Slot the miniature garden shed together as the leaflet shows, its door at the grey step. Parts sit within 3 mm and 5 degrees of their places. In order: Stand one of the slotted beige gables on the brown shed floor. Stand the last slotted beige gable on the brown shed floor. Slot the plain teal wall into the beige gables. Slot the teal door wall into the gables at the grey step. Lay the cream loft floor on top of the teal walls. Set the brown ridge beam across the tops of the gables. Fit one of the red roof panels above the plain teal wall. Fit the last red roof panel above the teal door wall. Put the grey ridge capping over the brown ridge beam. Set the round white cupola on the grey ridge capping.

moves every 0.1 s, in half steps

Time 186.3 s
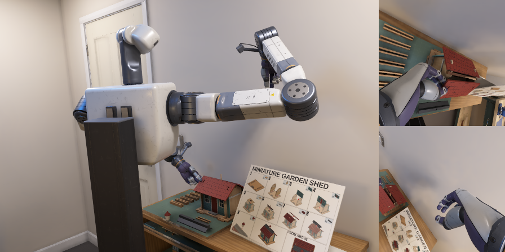C509 R578521569500600500539500592014t515532624i523561626m506561625r490540566l479539559e580524482 L507629627547524415456423454000t515461624i524446625m505447625r490457556l478458551e396586626

L497500505503496505500
L497500505503496505500
L497500505503496503500
L499504502
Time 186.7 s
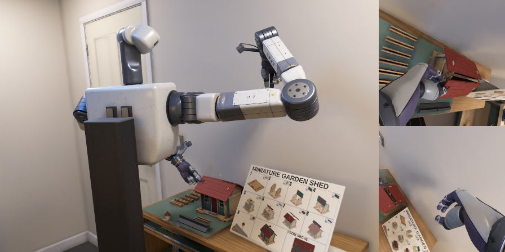C509 R578521569500600500539500592014t515532624i523561626m506561625r490540566l479539559e580524482 L507629628549528417461423450000t515461624i524446625m505447625r490457556l478458551e395585627

L500506502500500500500
L502506501500502498500
L504502501
L506502499498502499500
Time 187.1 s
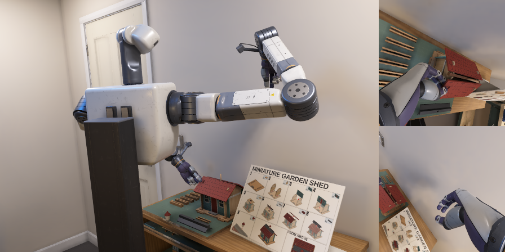C509 R578521569500600500539500592014t515532624i523561626m506561625r490540566l479539559e580524482 L507630629548528417460423451000t515461624i524446625m505447625r490457556l478458551e396585626

L505502497
L505502495
L505502495
L505502497
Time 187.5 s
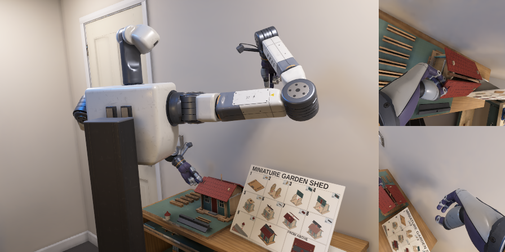C509 R578521569500600500539500592014t515532624i523561626m506561625r490540566l479539559e580524482 L508630628548527416459423452000t515461624i524446625m505447625r490457556l478458551e397586626

L506502499500500498500
hold
L502500500
hold
hold
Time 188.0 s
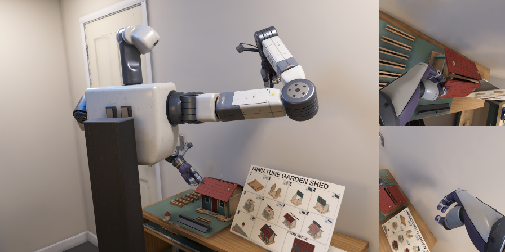C509 R578521569500600500539500592014t515532624i523561626m506561625r490540566l479539559e580524482 L508630628548526416459423452000t515461624i524446625m505447625r490457556l478458551e398586626

L500502502498502499500
L499504504497504497500
L500506506495506495500
L500506506495504495500
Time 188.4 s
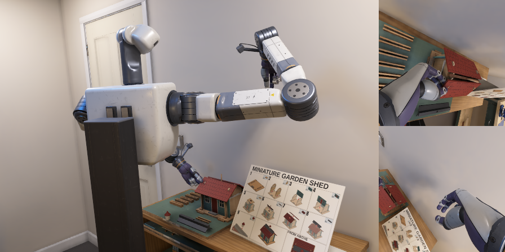C509 R578521569500600500539500592014t515532624i523561626m506561625r490540566l479539559e580524482 L508631628547524415457423454000t515461624i524446625m505447625r490457556l478458551e399586625

L501508506495504495500
L503506503497504497500t500478491m500512493
hold
hold
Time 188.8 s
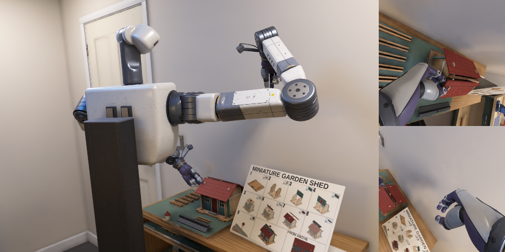C509 R578521569500600500539500592014t515532624i523561626m506561625r490540566l479539559e580524482 L508632629545521413453423458000t515461624i524446625m505447625r490457556l478458551e401587625

hold
L498500500t500489496i499505498m500506497
L499500502t500499500i500501500m500501500
Lt500502500i500498500m500498500
Lt500504500i500496500m500496500
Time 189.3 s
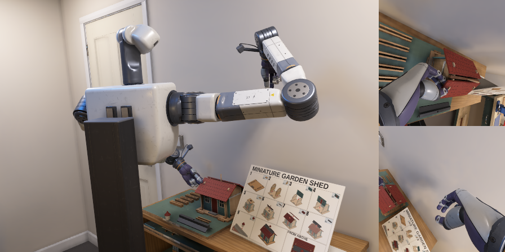C509 R578521569500600500539500592014t515532624i523561626m506561625r490540566l479539559e580524482 L508632629545521413453423457004t515463625i524444625m505445625r490457556l478458551e401587625

Lt500505500i500494500m500493500r500501502l500501501
Lt500504500i500494500r500503503l501502505
Li500498500m501496500r500502506l500501503
Lm501499500r500501504l501501505
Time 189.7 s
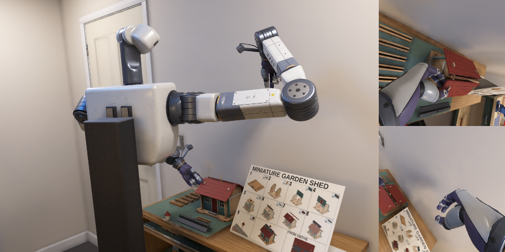C509 R578521569500600500539500592014t515532624i523561626m506561625r490540566l479539559e580524482 L508632630545521413453423457014t515468625i524439625m506439625r490460560l478460555e401587625

Ll501501504
L493498512t500506500i500494501m500494500r500500502
L477492532502502500500r500500502l500501502
L461486532515506502500i500495500r500500502
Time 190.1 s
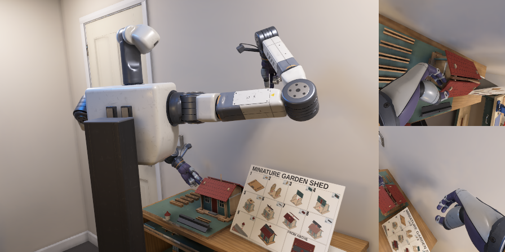C509 R578521569500600500539500592014t515532624i523561626m506561625r490540566l479539559e580524482 L506631633544522413453423457024t515472625i524434626m506434625r490460563l479461559e401586625

L446484507535514508500r500500502l500500501e442468523
L443486469552520510500r500500502
L448490441561524512500
L460498421563526511500
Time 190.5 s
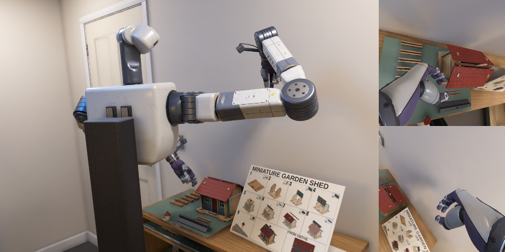C509 R578521569500600500539500592014t515532624i523561626m506561625r490540566l479539559e580524482 L495630627531554422450439438025t515473625i524433625m506433625r490460565l479461559e388580629

L472504414563526511500
L484512409563524511500
L493518405563524511500
L503524398565526511500
